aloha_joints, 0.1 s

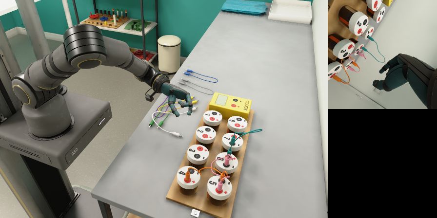R joints 6 49 59 121 53 -100 -124, 473 151 209, 50 -83 -25, 86 51 2, 13, tips 13 21 104, 13 57 105, 5 36 62. Torso joints 581. Base. Camera 661 -442 730, -31 71 -63, 92 39 -1
[0.103, 0.855, 1.038, 2.115, 0.929, -1.740, -2.161, 0.16, 0.013, 0.021, 0.104, 0.013, 0.057, 0.105, 0.005, 0.036, 0.062, 0.581, 0.000, 0.000, 0.000]

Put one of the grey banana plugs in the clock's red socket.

[0.100, 0.857, 1.037, 2.113, 0.929, -1.742, -2.162, 0.16, 0.012, 0.022, 0.105, 0.013, 0.058, 0.105, 0.005, 0.036, 0.062, 0.581, 0.000, 0.040, 0.000]
